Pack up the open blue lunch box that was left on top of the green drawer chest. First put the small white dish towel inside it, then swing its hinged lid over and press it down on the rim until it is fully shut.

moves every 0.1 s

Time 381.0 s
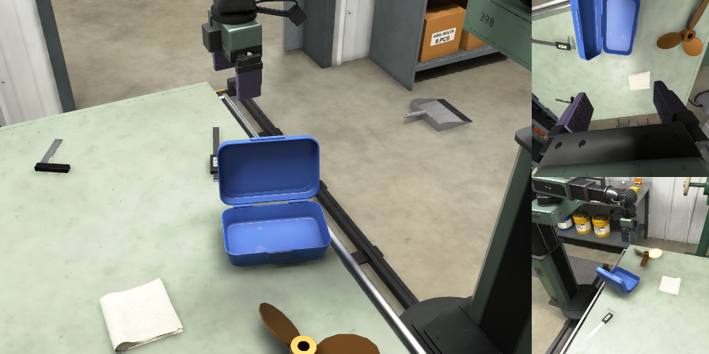C538 R488625471500600500540500409094e513576476

hold
R498500499500498501500
R496500498500495502500
R491500496501489504500
R485499493502482507500
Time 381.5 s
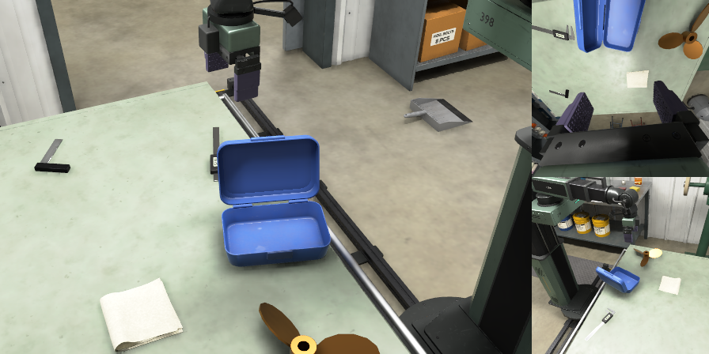C538 R485625469495600501552503415094e512576475

R481499491504477509500
R479498490505474510500
R478497489505473510500
R479497488506473510500
R479496488507473510500
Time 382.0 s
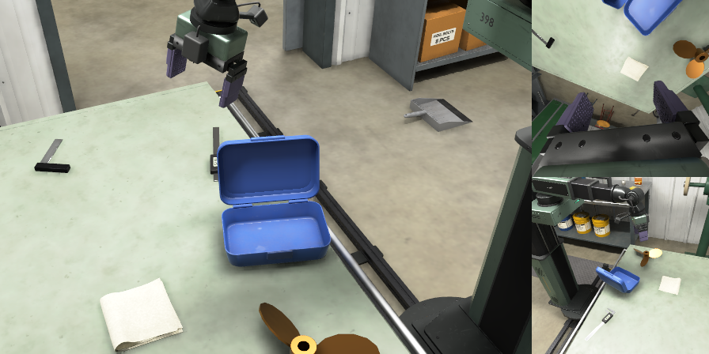C538 R474623463476597504584523452094e510576469

R480495488508474510500
R480494487509474509500
R480493486509474509500
R481493486510474510500
R482492486510474510500
